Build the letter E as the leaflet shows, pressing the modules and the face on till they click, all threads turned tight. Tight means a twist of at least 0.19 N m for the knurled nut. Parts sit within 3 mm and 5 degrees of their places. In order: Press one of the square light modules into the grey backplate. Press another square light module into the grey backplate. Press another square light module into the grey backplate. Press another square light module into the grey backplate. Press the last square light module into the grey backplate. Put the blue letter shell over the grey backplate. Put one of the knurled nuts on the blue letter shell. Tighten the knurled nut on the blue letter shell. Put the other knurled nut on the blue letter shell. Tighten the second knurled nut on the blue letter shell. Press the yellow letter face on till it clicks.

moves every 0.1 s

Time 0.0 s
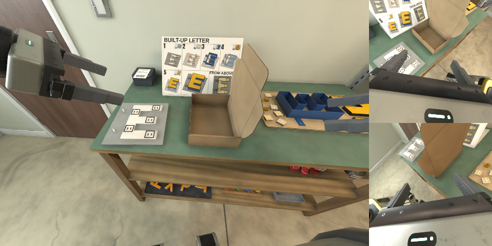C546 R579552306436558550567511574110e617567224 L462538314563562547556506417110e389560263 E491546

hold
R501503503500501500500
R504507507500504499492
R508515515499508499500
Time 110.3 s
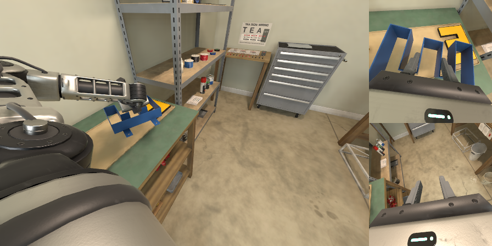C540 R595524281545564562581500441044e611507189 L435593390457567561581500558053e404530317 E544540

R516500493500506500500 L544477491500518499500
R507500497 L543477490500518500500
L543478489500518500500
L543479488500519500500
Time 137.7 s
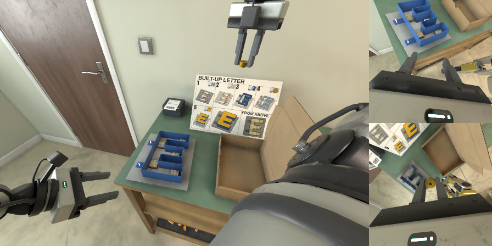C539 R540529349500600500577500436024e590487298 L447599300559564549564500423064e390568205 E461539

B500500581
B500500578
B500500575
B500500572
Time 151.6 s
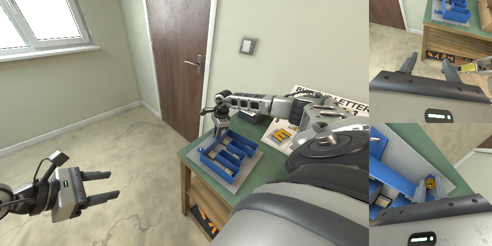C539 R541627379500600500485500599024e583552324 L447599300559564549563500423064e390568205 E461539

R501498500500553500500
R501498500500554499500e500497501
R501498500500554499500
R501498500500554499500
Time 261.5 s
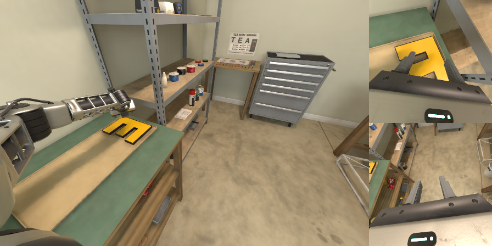C537 R612525238511564576599500485044e606553161 L415604410466571561587500549074e407548312 E523537

L496486520500518500500e497491500
L498489516500518500500
L499492513501519500500
L499497509501519500500
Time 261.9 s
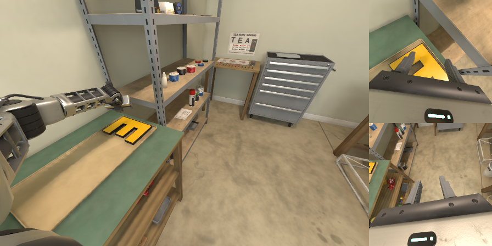C537 R612525238511564576599500485044e606553161 L414600417485571568597500522074e405545311 E523537

L500502505500519500500
L501507500500519500500
L501510496501519500500
L502513493501519500500
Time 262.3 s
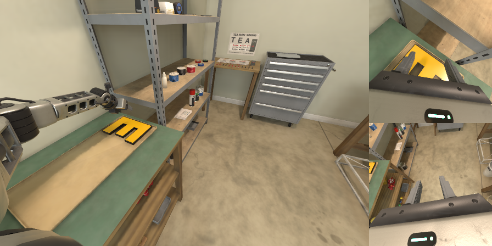C537 R612525238511564576599500485044e606553161 L414603416505571571600499494074e402546309 E523537

L504516491500519500500
L504519488500519500500
L504521485500519500500
L504522485501518500500
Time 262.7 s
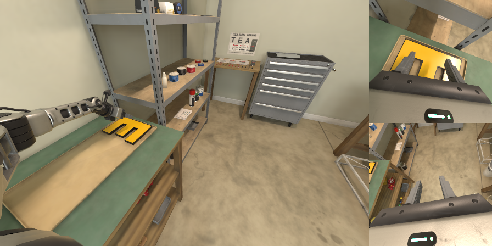C537 R612525238511564576599500485044e606553161 L416611411524571567594499467074e400550306 E523537

L505522487501516500500
L504519491500510500500
L502515496
L501509499500501500500
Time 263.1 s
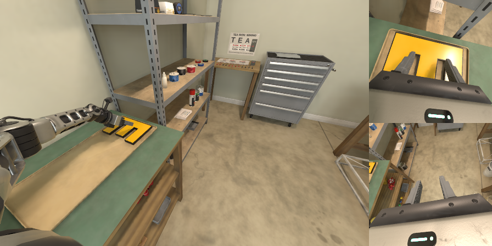C537 R612525238511564576599500485044e606553161 L417619408532570564590499456074e401556305 E523537

hold
hold
hold
hold
L500496500502500500500
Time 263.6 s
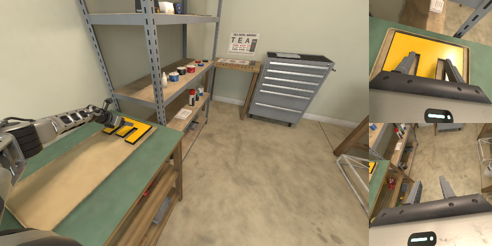C537 R612525238511564576599500485044e606553161 L417619408532570564590500456074e402556305 E523537

L500493500504500499500
L499493500505500498500
L500495501505500497500
L500501501504500498500
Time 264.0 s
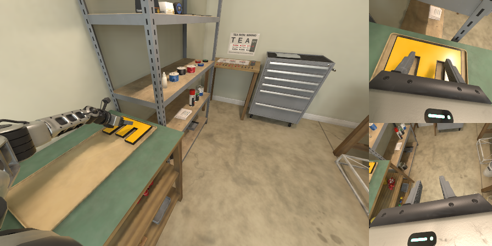C537 R612525238511564576599500485044e606553161 L417617408534564569590500456074e399556303 E523537

L500508500
L500508500
hold
hold
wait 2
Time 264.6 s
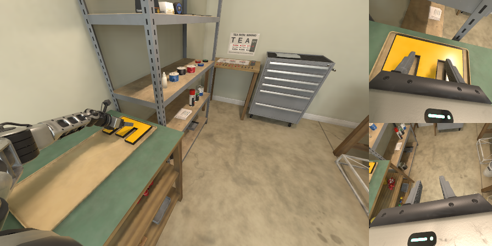C537 R612525238511564576599500485044e606553161 L417619408534564569590500456074e400558303 E523537

L500495500
L500492500
L500494500
hold
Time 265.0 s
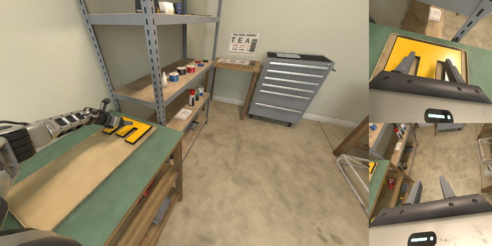C537 R612525238511564576599500485044e606553161 L417617408534564569590500456074e399557302 E523537

L500504500
L500508500
L500507500
hold
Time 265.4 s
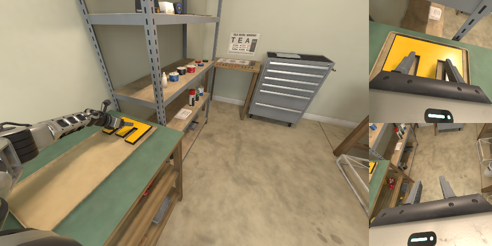C537 R612525238511564576599500485044e606553161 L417619408534564569590500455074e400558303 E523537

hold
hold
hold
L500495500
L500492500500499500500
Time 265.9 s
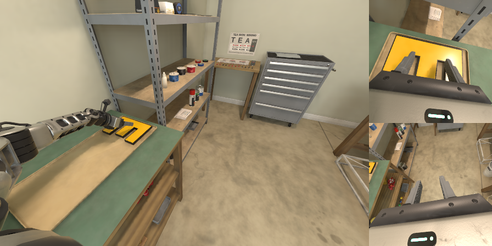C537 R612525238511564576599500485044e606553161 L417618408534564569590500456074e400558302 E523537

L500494500
hold
L499504500
L499508500
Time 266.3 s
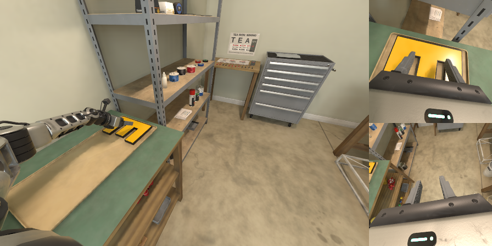C537 R612525238511564576599500485044e606553161 L417618408533564569590500456074e399557302 E523537

hold
L501502500
hold
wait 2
L500506499499500500500
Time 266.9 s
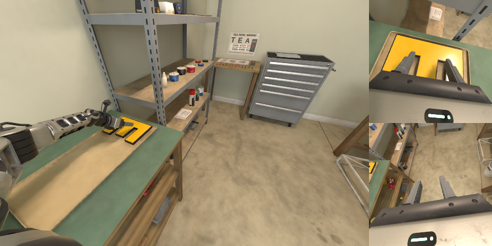C537 R612525238511564576599500485044e606553161 L417619408534564569590500456074e400558303 E523537

L499511498499501500500
L499516499
L499518499
L500516499
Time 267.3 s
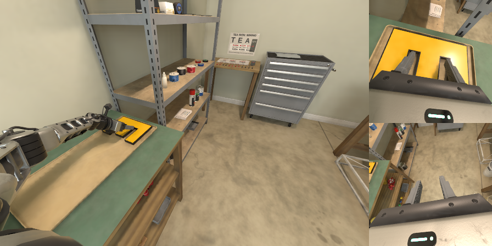C537 R612525238511564576599500485044e606553161 L416625407534564568589500455074e403562303 E523537

L500511500
L500506500
hold
hold
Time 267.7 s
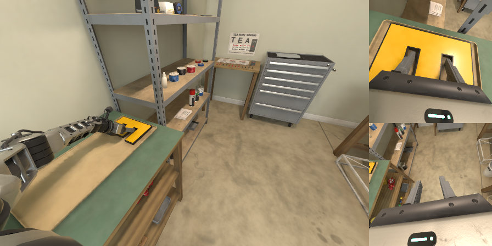C537 R612525238511564576599500485044e606553161 L417628407534564568590500455074e405564304 E523537

L500500500500500500460
L500500500500500500460
L500500500500500500460
L500500500500500500490
L500500500500500500490
L500500500500500500490
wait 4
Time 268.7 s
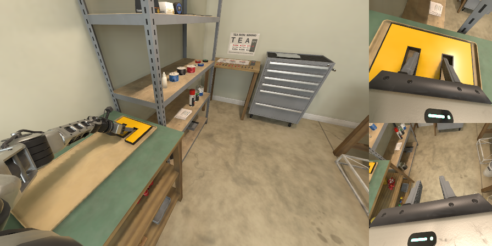C537 R612525238511564576599500485044e606553161 L417628407534564568589500455058e405564304 E523537

L500494500500499500500
L500485500
L500469501500497500500
L500457501500495500500
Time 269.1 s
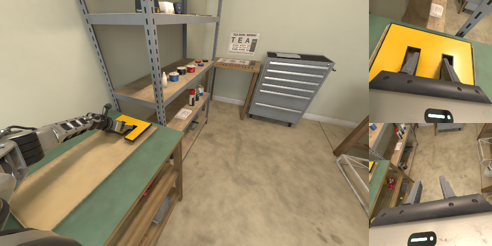C537 R612525238511564576599500485044e606553161 L417622407532565569591500458058e401559302 E523537

L500450499500494500500
L500447497500493500500
L501446494500492499500
L501447490500491499500
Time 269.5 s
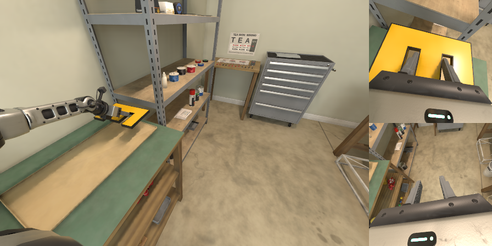C537 R612525238511564576599500485044e606553161 L416602407526565572594501466058e391544298 E523537

L501450482500489499500
L501453475500488499500
L502455470500488500500
L502457468500488500500
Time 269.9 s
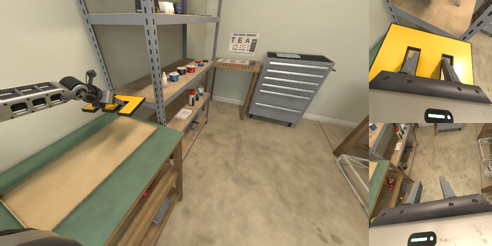C537 R612525238511564576599500485044e606553161 L417579396512565575599500484058e384535288 E523537

L502458467500488499500
L502458467500488499500
L502458467500488500500
L502458467499488500500
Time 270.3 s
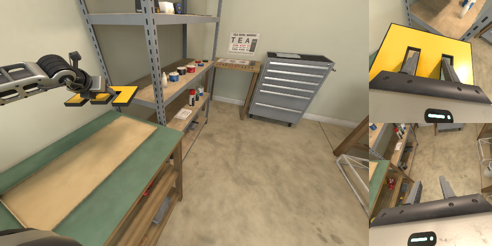C537 R612525238511564576599500485044e606553161 L418560381498564577600500503058e380531279 E523537

L502458466499488500500
L503458466500488500500
L503458466500488500500
L502458467499488500500
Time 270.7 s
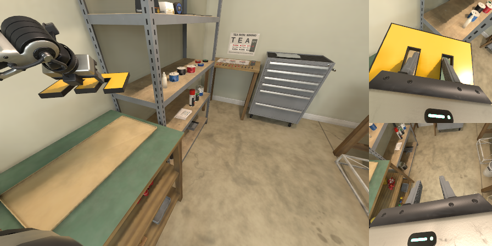C537 R612525238511564576599500485044e606553161 L418544368485564576598500519058e379530277 E523537

L502461469499489500500
L503465472499490499500
L503475479499493499500
L502484488499496500500
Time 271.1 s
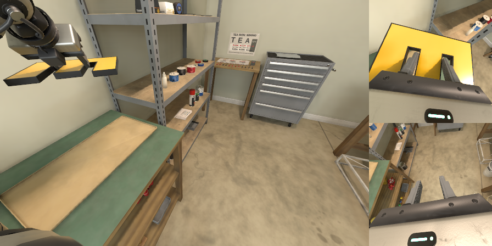C537 R612525238511564576599500485044e606553161 L419527354473564572593499536058e382531284 E523537

L501493495
hold
hold
L500499500500500500500
B500500504
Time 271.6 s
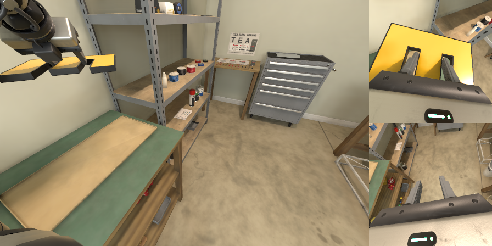C537 R612525238511564576599500485044e606553161 L419525353472564571593500537058e383531286 E523537

B500500510
L500500500 B500500517
B500500523
B500500530
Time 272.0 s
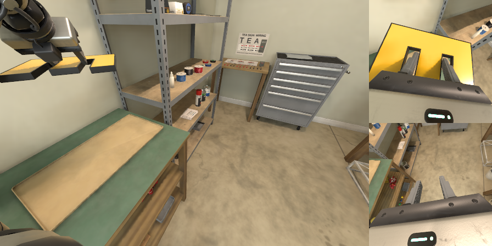C537 R612525238511564576599500485044e606553160 L419525353472564571593500537058e384531287 E523537

R500500501 L499500499 B500500536
B500500542
B500500548
B500500554
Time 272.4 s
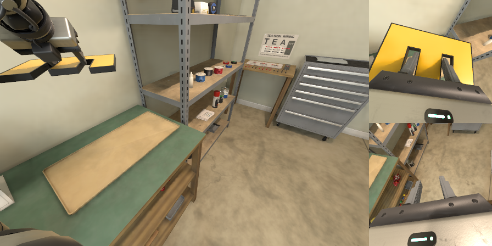C537 R612525239511564576599500486044e605553159 L419525353472564571593500537058e384531287 E523537

B500500559
L500499500500499500500 B500500564
B500500568
R500500500 B500500572
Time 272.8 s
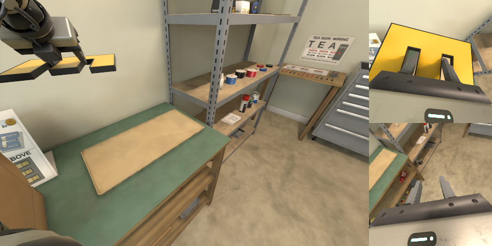C537 R612525239511564576599500486044e605552158 L419525353471565571593500538058e385531289 E523537

L499500499 B500500575
B500500578
R500500500 B500500580
B500500582
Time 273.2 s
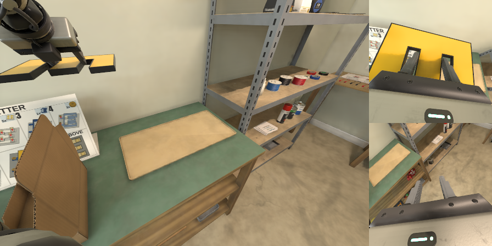C537 R612525239511564576599500486044e604552158 L419525352471565571593500538058e385531289 E523537

B500500583
B500500583
B500500583
R500500500 B500500583
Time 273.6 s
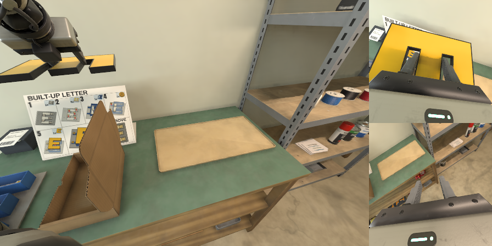C537 R612525239511564576599500486044e604552158 L419525352471565571593500538058e385531289 E523537

B500500583
B500500581
B500500578
B500500575
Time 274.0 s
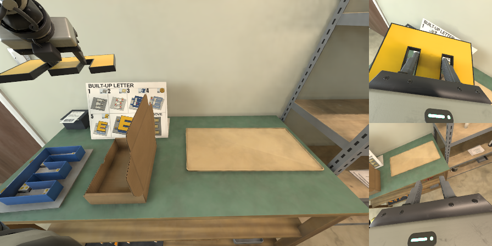C537 R612525239511564576599500486044e605552158 L419525352471565571593500538058e385531288 E523537

B500500572
B500500568
B500500564
R500500499 B500500559
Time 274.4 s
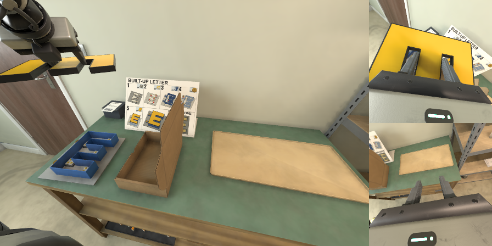C537 R612525239511564576599500486044e605552159 L419525352471565571593500538058e384531288 E523537

B500500554
B500500549
B500500543
L501499500 B500500537
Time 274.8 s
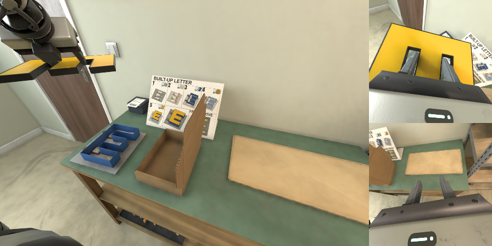C537 R612525239511564576599500485044e606552160 L419525352471565571593500538058e384531287 E523537

B500500530
R500500499 B500500524
L500500500 B500500517
L501500501 B500500511
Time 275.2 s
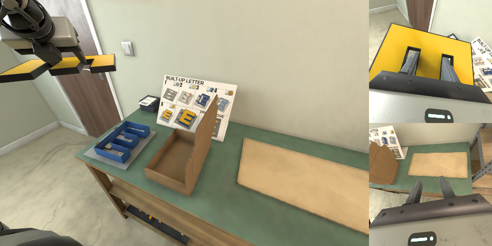C537 R612525239511564576599500485044e606553161 L419525353471565571593500538058e383531286 E523537

R501500499
hold
hold
L500499499500501500500
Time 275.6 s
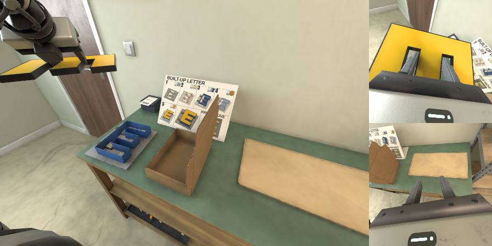C537 R612525238511564576599500485044e606553161 L419525353471565571593500538058e383531286 E523537

hold
hold
L500500500
L500505502500498500500
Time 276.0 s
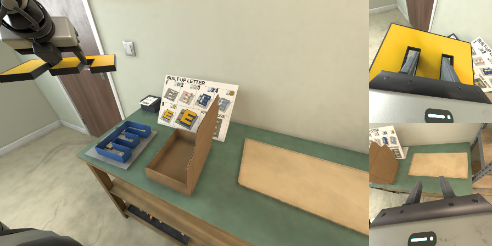C537 R612525238511564576599500485044e606553161 L419525353472565571593500537058e383531286 E523537

L501513504500496500500
L502525508500493500500
L501535512500490500500
L502542515500488500500
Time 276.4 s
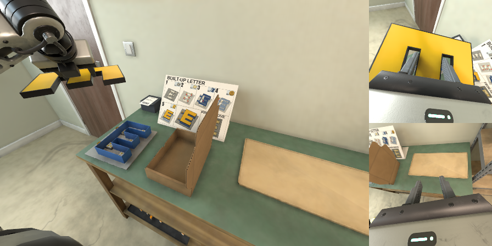C537 R612525238511564576599500485044e606553161 L419537357463565567587500549058e383532287 E523537

L502546516500487500500
L502548516500487500500
L502548516500486500500
L502548516500486500500
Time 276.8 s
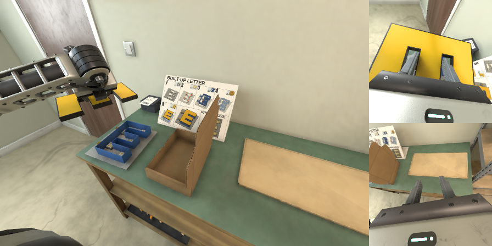C537 R612525238511564576599500485044e606553161 L420559364450565557575500566058e388537294 E523537

L503547516500487500500
L502547516501487500500
L502547516501486500500
L502547516500486500500e523519520
